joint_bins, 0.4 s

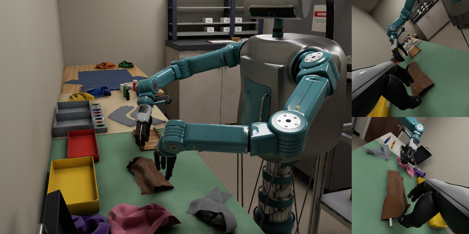R joints 73 41 -81 91 87 -42 -20, 533 -109 96, 5 11 -99, 47 88 12, 50, tips 16 15 124, 21 81 126, 4 80 125. L joints 64 41 -64 76 110 -64 -66, 522 161 94, 1 -20 -98, -8 98 -20, 39, tips 15 -20 124, 21 -74 125, 4 -74 125. Torso joints 342. Base. Camera 764 1114 589, -27 -91 -31, -96 28 0

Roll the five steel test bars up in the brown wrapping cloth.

125 127 137 115 159 115 79 131 128 128 128 128 126 128 128 128 128 131 123 125 126 123 128 132 106 128 128 128 128 128 128 128 128 128 128 128 128 128
